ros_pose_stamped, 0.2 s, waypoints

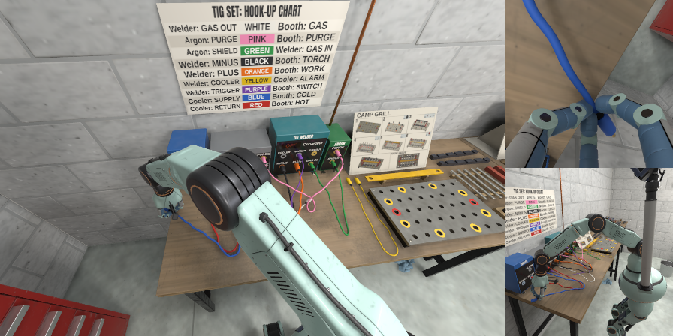R 476 460 44, 10 14 -99, 9 98 15, 2, tips 0 -3 146, 13 9 147, -7 4 144. Base. Head -8 46. Camera 52 199 685, 69 -10 -72, -14 -99 0
pose: {position: {x: 0.4764, y: 0.4601, z: 0.0443}, orientation: {x: 0.049, y: 0.995, z: 0.073, w: 0.045}}
gripper: {position: 0.0023}
thumb: {thumb_x: 0.0000, thumb_y: -0.0034, thumb_z: 0.1465}
index: {index_x: 0.0128, index_y: 0.0090, index_z: 0.1465}
middle: {middle_x: -0.0074, middle_y: 0.0043, middle_z: 0.1439}
base: {forward: 0.0000, left: 0.0000, turn_left: 0.000}
head: {pan: -0.138, tilt: 0.803}

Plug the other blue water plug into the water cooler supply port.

pose: {position: {x: 0.4598, y: 0.4497, z: 0.0790}, orientation: {x: 0.100, y: 0.991, z: 0.071, w: 0.050}}
gripper: {position: 0.0000}
thumb: {thumb_x: 0.0000, thumb_y: 0.0093, thumb_z: 0.1388}
index: {index_x: -0.0035, index_y: -0.0020, index_z: 0.1371}
middle: {middle_x: 0.0037, middle_y: -0.0022, middle_z: 0.1373}
base: {forward: -0.0001, left: -0.0001, turn_left: 0.000}
